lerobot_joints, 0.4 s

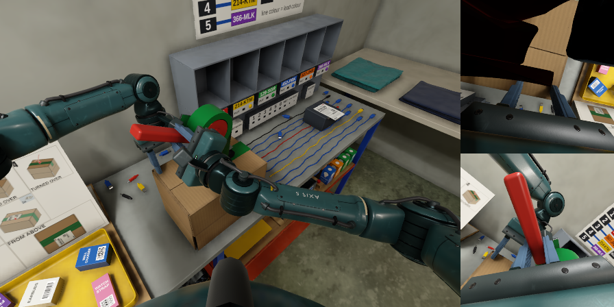R joints 51 19 -79 107 -28 -42 25, 499 119 341, 76 65 1, 38 -45 81, 23. L joints 77 29 -85 67 93 -87 -102, 537 166 207, -16 -14 -98, -66 75 0, 55. Torso joints 484. Base. Head 0 44. Camera 109 0 656, 72 0 -69, 0 -100 0
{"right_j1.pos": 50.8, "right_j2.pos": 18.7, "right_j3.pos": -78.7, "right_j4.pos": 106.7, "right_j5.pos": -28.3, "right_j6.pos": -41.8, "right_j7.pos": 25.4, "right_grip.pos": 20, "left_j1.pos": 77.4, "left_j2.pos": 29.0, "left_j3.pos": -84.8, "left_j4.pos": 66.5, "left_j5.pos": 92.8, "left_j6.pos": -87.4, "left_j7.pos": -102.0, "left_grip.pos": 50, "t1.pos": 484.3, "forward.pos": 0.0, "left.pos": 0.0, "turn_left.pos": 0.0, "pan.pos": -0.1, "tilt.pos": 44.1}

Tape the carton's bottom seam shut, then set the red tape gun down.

{"right_j1.pos": 49.3, "right_j2.pos": 14.7, "right_j3.pos": -83.4, "right_j4.pos": 103.9, "right_j5.pos": -34.2, "right_j6.pos": -44.9, "right_j7.pos": 20.0, "right_grip.pos": 0, "left_j1.pos": 76.8, "left_j2.pos": 28.6, "left_j3.pos": -85.2, "left_j4.pos": 65.7, "left_j5.pos": 92.6, "left_j6.pos": -86.9, "left_j7.pos": -102.5, "left_grip.pos": 51, "t1.pos": 483.7, "forward.pos": 0.0, "left.pos": 0.0, "turn_left.pos": 0.0, "pan.pos": 0.0, "tilt.pos": 44.0}
